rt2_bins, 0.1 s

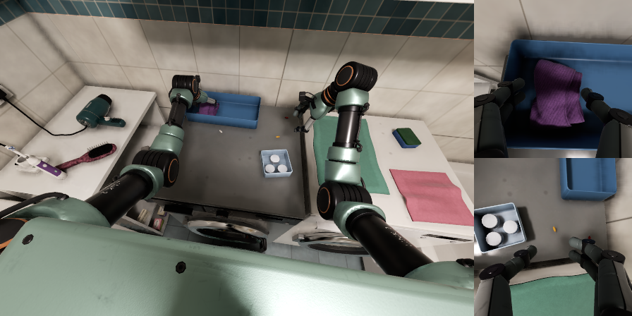R 624 -148 1001, 21 34 -92, 98 -2 22, 50, tips 0 -34 145, 12 33 147, -12 33 147. L 769 268 915, 59 -1 -81, -2 -100 0, 88, tips 0 53 145, 12 -52 146, -12 -52 147. Base. Head 9 57. Camera 125 11 1482, 53 8 -84, 15 -99 0

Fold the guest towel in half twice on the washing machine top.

0 128 128 128 128 128 128 154 128 128 128 128 128 128 128 128 128 122 128 141 128 128 128 76 128 128 128 128 128 128 128 128 128 128 128 128 128 128
